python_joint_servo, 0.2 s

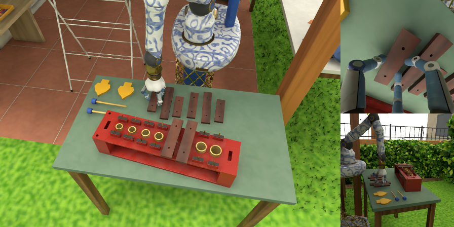R joints 28 42 -2 131 10 7 -130, 347 -164 24, 0 0 -100, -1 100 0, 43, tips 0 -36 147, 21 15 145, -21 15 145. Torso joints 587. Base. Camera 1091 16 901, -60 -9 -79, -15 99 0
arm.servo_j([0.495, 0.740, -0.029, 2.280, 0.178, 0.122, -2.272])
arm.gripper.move(0.043)
arm.move_thumb(0.000, -0.036, 0.147)
arm.move_index(0.021, 0.015, 0.145)
arm.move_middle(-0.021, 0.015, 0.145)
torso.move(0.587)
base.move(0.000, 0.000, 0.000)

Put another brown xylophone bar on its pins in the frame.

arm.servo_j([0.444, 0.644, -0.077, 2.292, 0.232, 0.210, -2.302])
arm.gripper.move(0.027)
arm.move_thumb(0.000, -0.024, 0.143)
arm.move_index(0.016, 0.009, 0.143)
arm.move_middle(-0.016, 0.009, 0.142)
